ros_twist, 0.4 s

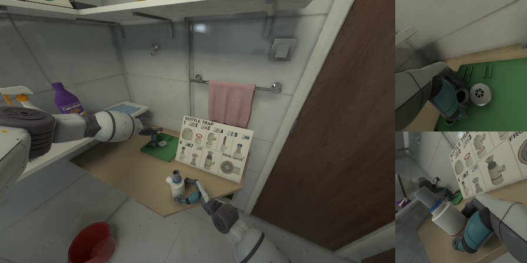R 572 155 26, -3 95 -30, 100 3 0, 58, tips 22 19 153, 31 96 155, 7 98 155. L 928 434 24, 1 -1 -100, -94 -34 0, 45, tips 21 -22 153, 34 -87 155, 9 -87 154. Base. Camera 212 12 658, 81 11 -57, 14 -99 0

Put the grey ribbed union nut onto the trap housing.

right_twist: {linear: {x: 0.001, y: 0.000, z: -0.002}, angular: {x: 0.00, y: 0.00, z: 0.00}}
right_gripper: {position: 0.043}
right_thumb: {thumb_x: 0.000, thumb_y: 0.000, thumb_z: 0.000}
right_index: {index_x: 0.000, index_y: 0.000, index_z: 0.000}
right_middle: {middle_x: 0.000, middle_y: 0.000, middle_z: 0.000}
left_twist: {linear: {x: -0.034, y: -0.027, z: 0.051}, angular: {x: 0.00, y: 0.01, z: 0.07}}
left_gripper: {position: 0.030}
left_thumb: {thumb_x: 0.000, thumb_y: 0.000, thumb_z: 0.000}
left_index: {index_x: 0.000, index_y: 0.000, index_z: 0.000}
left_middle: {middle_x: 0.000, middle_y: 0.000, middle_z: 0.000}
cmd_vel: {linear: {x: 0.000, y: 0.000}, angular: {z: 0.000}}
